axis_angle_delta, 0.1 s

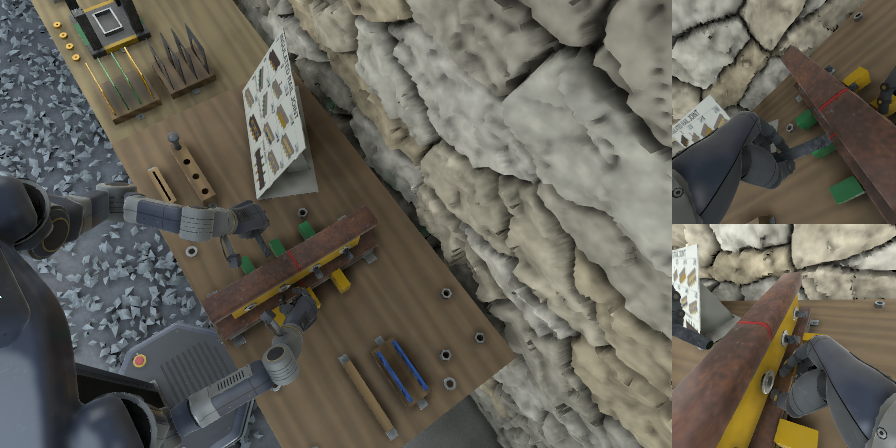R 456 -54 91, 0 71 -71, 100 1 0, 10, tips 15 29 124, 15 65 125, 6 43 74, -10 40 66, -21 39 60. L 456 109 183, 2 8 -100, -100 0 -2, 1, tips 15 -37 124, 16 -61 125, 7 -45 63, -10 -43 56, -22 -42 51. Base. Camera 321 -341 1286, 27 30 -91, 83 -55 7

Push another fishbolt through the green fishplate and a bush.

right position: 0.0 0.4 -0.1; gripper: 1.0; thumb: 0.0 0.0 0.0; index: 0.0 0.0 0.0; middle: 0.0 0.0 0.0; ring: 0.0 0.0 0.0; little: 0.0 0.0 0.0
left position: 0.0 0.0 -0.5; gripper: 0.0; thumb: 0.5 -3.8 -2.2; index: 0.8 4.0 -2.4; middle: 0.0 0.0 0.0; ring: 0.0 0.0 0.0; little: 0.1 0.0 0.0
base: 0.0 0.0 0.0
